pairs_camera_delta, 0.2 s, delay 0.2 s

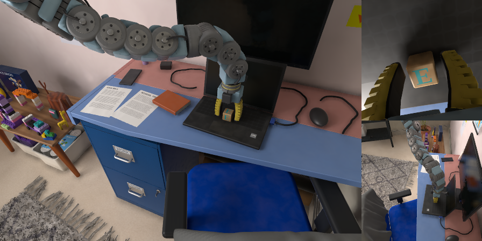R 183 -20 906, 6 73 68, 89 27 -37, 56. Base. Camera 635, -6 -73 -68

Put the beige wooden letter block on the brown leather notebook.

position x=+0 y=-1 z=+0 grip=-32 | base forward=+0 left=+0 turn_left=+0.0
